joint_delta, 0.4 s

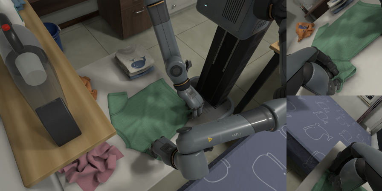R joints 107 14 -127 100 47 6 51, 388 181 755, -1 0 -100, -16 99 0, 5, tips 18 40 120, 25 60 123, 6 63 123, -14 61 121. L joints 45 54 -46 72 105 -71 -72, 605 268 755, -1 0 -100, -9 100 0, 7, tips 18 -39 120, 25 -61 123, 6 -64 123, -14 -63 121. Torso joints 580. Base. Camera 816 426 1496, -33 -47 -82, -82 58 0

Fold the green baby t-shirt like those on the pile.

R495504499501497499496495t500503500i500497499m500497500r500497500 L502495498497497501502494t500497500i500503501m500503501r500503500 B500500500
